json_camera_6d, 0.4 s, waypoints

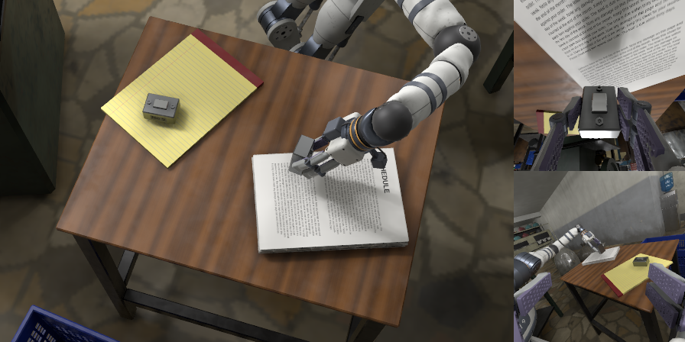R -235 -591 1538, 47 83 -31, -84 53 14, 120. L 107 -29 1419, -55 24 80, -36 80 -49, 49. Camera 1367, 2 -44 -90
{"right": {"position": [-0.235, -0.591, 1.538], "rotation": [-0.284, -0.191, -0.940, -0.836, 0.529, 0.145], "gripper": 0.120}, "left": {"position": [0.107, -0.029, 1.419], "rotation": [0.757, 0.555, 0.345, -0.360, 0.795, -0.488], "gripper": 0.049}}

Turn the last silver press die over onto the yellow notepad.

{"right": {"position": [-0.235, -0.592, 1.538], "rotation": [-0.283, -0.192, -0.940, -0.837, 0.529, 0.143], "gripper": 0.120}, "left": {"position": [0.052, -0.081, 1.438], "rotation": [0.539, 0.783, 0.311, -0.506, 0.596, -0.624], "gripper": 0.040}}
